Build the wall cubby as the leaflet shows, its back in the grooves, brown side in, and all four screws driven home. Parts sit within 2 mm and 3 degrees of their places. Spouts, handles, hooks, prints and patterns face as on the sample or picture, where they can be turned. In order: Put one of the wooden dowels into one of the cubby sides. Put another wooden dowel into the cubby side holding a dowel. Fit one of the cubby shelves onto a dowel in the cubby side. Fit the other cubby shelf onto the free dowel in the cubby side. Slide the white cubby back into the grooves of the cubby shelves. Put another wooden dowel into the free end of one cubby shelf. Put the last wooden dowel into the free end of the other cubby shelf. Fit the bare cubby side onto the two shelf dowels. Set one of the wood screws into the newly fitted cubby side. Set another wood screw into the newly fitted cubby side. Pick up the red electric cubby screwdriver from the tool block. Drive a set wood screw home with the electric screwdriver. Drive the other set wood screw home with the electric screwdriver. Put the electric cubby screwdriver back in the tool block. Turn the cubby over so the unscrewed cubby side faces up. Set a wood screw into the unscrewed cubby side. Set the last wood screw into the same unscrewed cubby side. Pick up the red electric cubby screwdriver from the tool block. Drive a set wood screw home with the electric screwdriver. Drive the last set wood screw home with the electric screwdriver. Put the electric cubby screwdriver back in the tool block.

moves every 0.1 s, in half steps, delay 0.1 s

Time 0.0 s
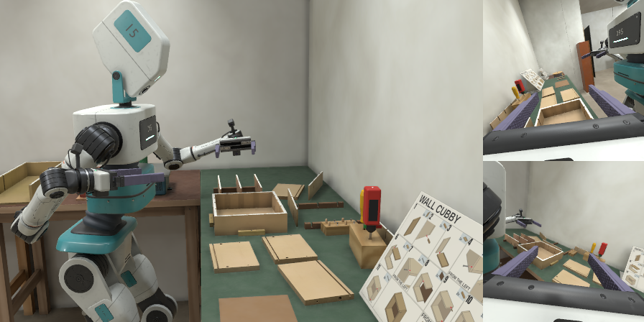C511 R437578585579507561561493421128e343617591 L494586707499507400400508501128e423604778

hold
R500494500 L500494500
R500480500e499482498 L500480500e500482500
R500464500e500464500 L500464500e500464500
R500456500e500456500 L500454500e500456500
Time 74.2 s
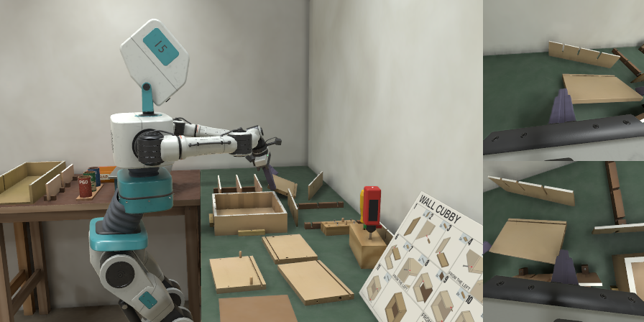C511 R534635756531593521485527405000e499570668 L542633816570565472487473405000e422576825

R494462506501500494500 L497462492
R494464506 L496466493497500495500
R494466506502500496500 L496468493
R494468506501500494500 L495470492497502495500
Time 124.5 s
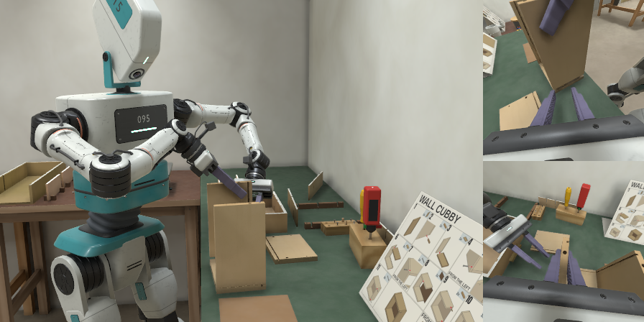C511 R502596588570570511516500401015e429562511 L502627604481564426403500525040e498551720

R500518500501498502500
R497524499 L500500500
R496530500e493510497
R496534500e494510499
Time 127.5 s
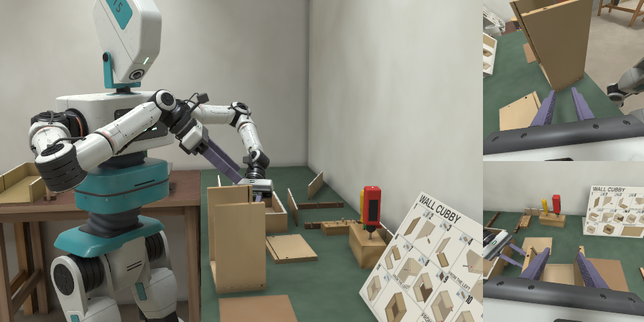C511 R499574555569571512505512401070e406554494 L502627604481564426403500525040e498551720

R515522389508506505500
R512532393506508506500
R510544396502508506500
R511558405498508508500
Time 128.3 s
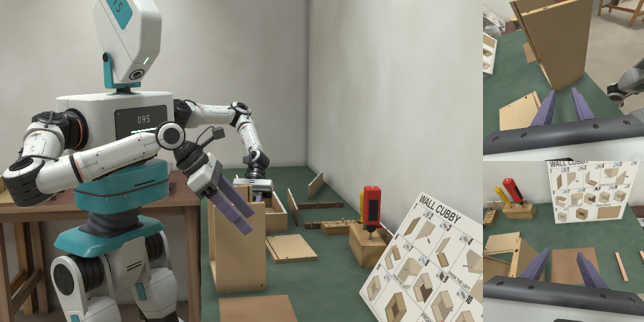C511 R506594511563578507493515401070e393561491 L502627604481564426403500525040e498551720

R513604473488508507500
R515606483489508505500
R516602488490506504500
R514588491492504503500
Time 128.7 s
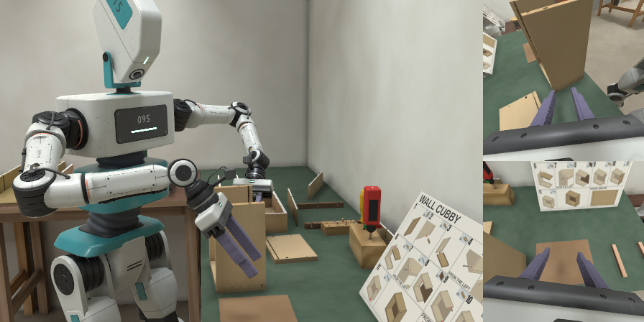C511 R509618504558581496486506401070e396567494 L502627604481564426403500525040e498551720

R511572495494504502500
R508552497496504500500
R505532497
R502514499498500501500
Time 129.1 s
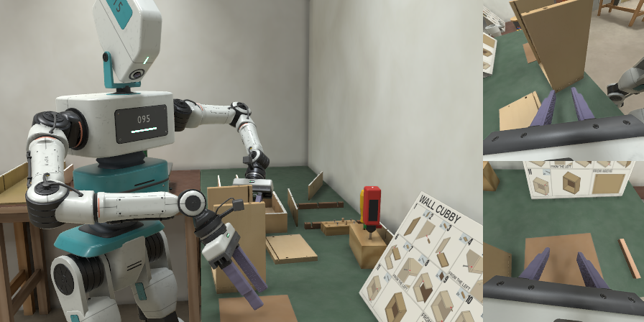C511 R511634503557582491483501401070e399574497 L502627604481564426403500525040e498551720

hold
hold
hold
R501512497
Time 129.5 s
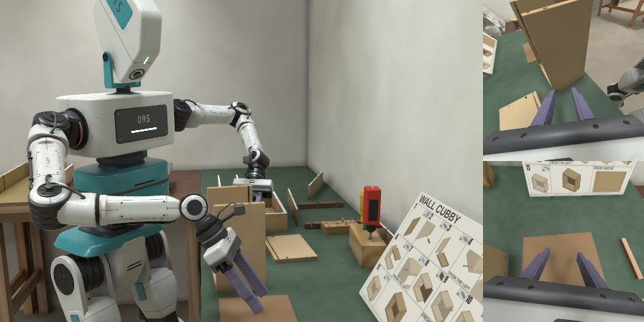C511 R512636503557582490483500401070e400575498 L502627604481564426403500525040e498551720

R501524497500502500500
R500532500
R500532500
R500530500
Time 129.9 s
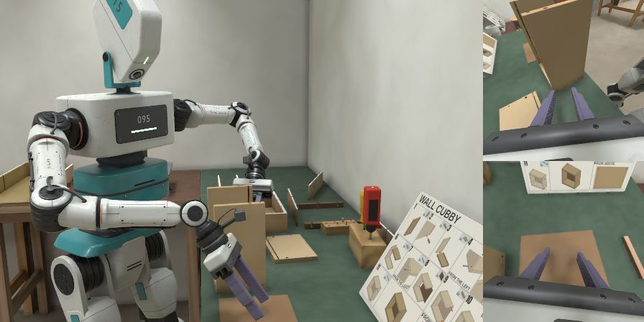C511 R512639503556582490482500402070e400576499 L502627604481564426403500525040e498551720

R500524500
R497516499
R492514498
R476514499
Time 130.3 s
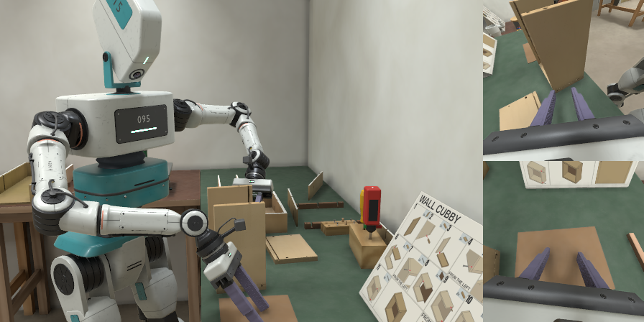C511 R512645503557582490482500402070e400578500 L502627604481564426403500525040e498551720

R457516496
R445516495
R436516493
R433516495
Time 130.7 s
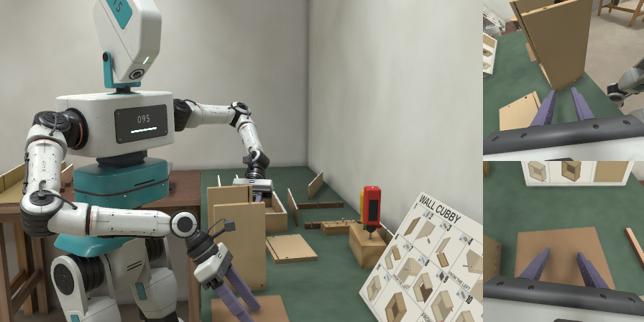C511 R507645502558581490482500402070e393579497 L502627604481564426403500525040e498551720

R436516496
R446512497
R457508496
R475498497
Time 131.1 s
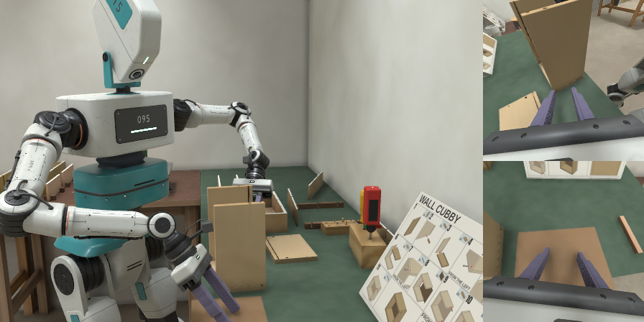C511 R494645501558581490482500402070e382577495 L502627604481564426403500525040e498551720

R490486499e496484493
R500468500
R500460500
R500466500
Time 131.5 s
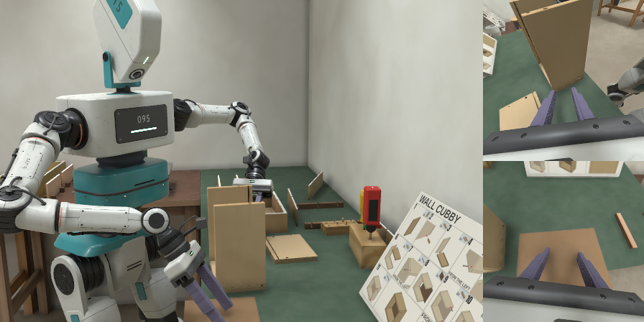C511 R491641501557582490482500402070e380574493 L502627604481564426403500525040e498551720

R499476498
R500486500
hold
hold
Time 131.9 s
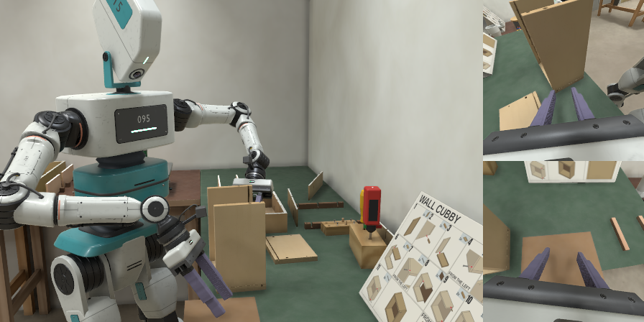C511 R490636501556582490482500402070e379572493 L502627604481564426403500525040e498551720

hold
R478482499505504490470
R455462500513506480500
R435450498520508471500
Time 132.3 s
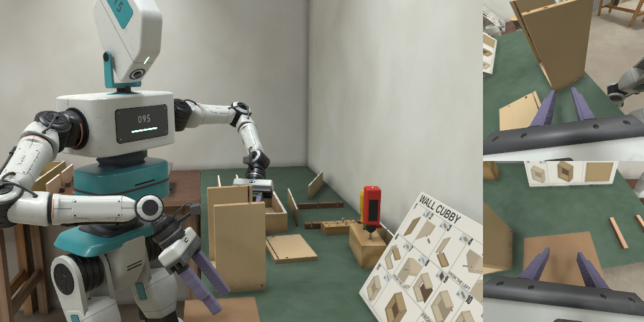C511 R487633501560579491480504402066e376572492 L502627604480564426403500525040e498551720

R429446500524510466500
R426452502529510463500
R427462504533512462500
R434478504539514464500
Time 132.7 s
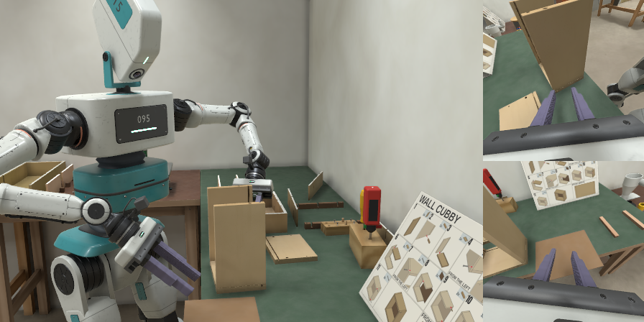C511 R472622501578562499477528407040e350562494 L502627604480564426403500526040e498551720

R443490503542512466500
R454504498545512469500
R462516493547514470500
R471528492551512472500
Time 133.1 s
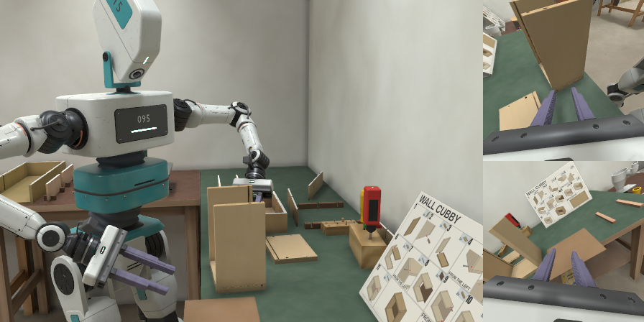C511 R460621500591540507479562424040e336551498 L502627604481564426403500525040e498551720

R480536487552512474500
R493544481552512477500
R501552476551510480500
R512556471550508482500
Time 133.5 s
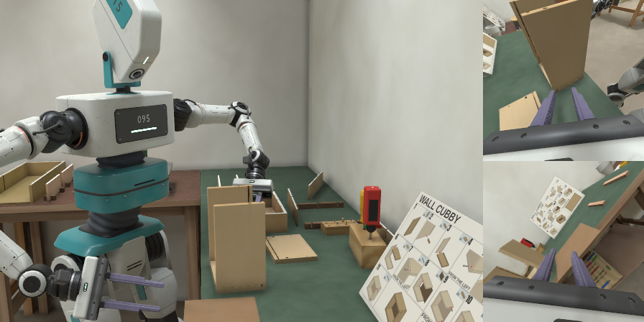C511 R456630497598519510487589457040e339559498 L502627604481564426403500525040e498551720

R520558468549508483500
R526556470543508485500
R524550475533506489500
R520536480523506492500
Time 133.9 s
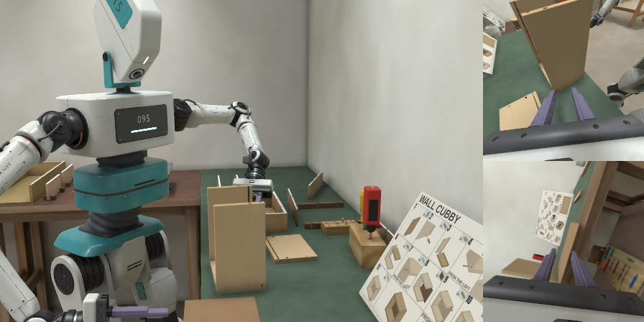C511 R460642491599503510498600491040e351577499 L502627604481564426403500525040e498551720

R515524486514504496500
R507512493
R502504496501502502500
R499500498
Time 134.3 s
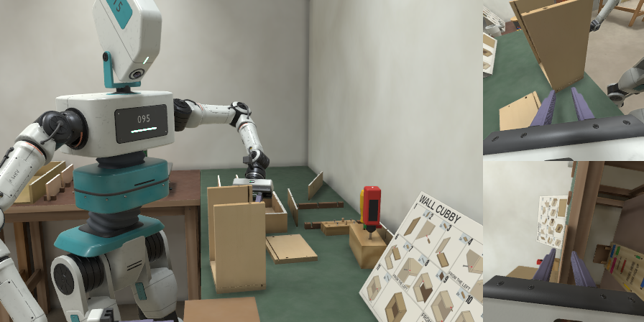C511 R463647489600499508501600500040e358585501 L502627604481564426403500525040e498551720

hold
R502500499500500500500
R510500501
R520500502
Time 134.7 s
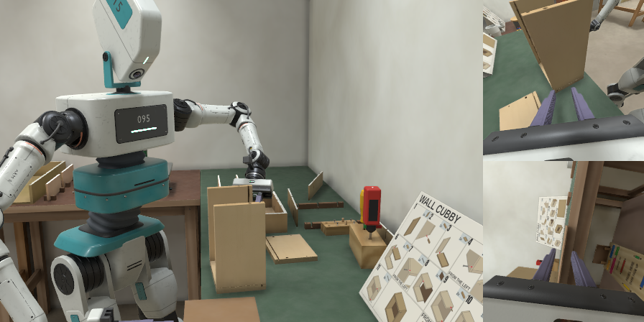C511 R463647488600500508500600500040e357585501 L502627604481564426403500525040e498551720

R529500501
R534500502500500500460
R533500503
R527500502
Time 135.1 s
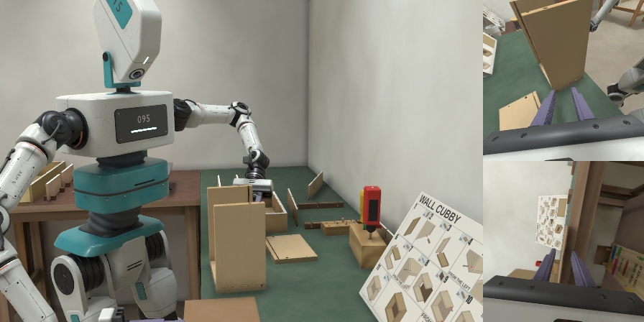C511 R470647489600500508500600500040e361586501 L502627604481564426403500525040e498551720

R518500503
R510500501
R504500500
hold
